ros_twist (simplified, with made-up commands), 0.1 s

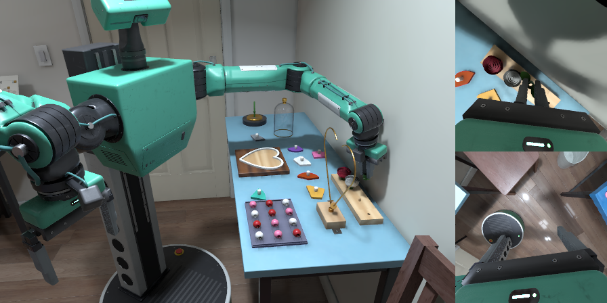R 344 -464 284, 0 0 -100, 0 -100 0, 110. L 697 301 108, 12 23 -96, 89 -46 0, 14. Base. Camera 760 -679 654, -46 77 -45, 87 49 -5

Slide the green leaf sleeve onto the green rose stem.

right_twist: {linear: {x: -0.002, y: 0.003, z: 0.002}, angular: {x: 0.00, y: 0.00, z: 0.00}}
right_gripper: {position: 0.110}
left_twist: {linear: {x: -0.068, y: 0.106, z: 0.079}, angular: {x: 0.00, y: 0.00, z: 0.00}}
left_gripper: {position: 0.011}
cmd_vel: {linear: {x: 0.000, y: 0.000}, angular: {z: 0.00}}
